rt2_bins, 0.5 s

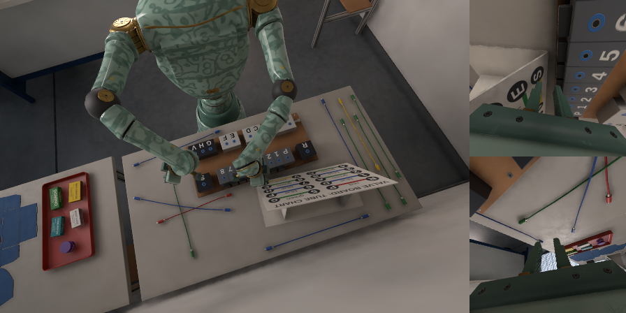R 502 -247 954, -18 -57 -80, 96 -29 -1, 24. L 588 143 886, 6 37 -93, -99 16 1, 24. Base. Camera 797 34 1801, -33 0 -94, 20 98 -7

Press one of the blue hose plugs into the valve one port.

0 128 128 128 128 128 128 199 128 128 128 128 128 128 200 132 123 127
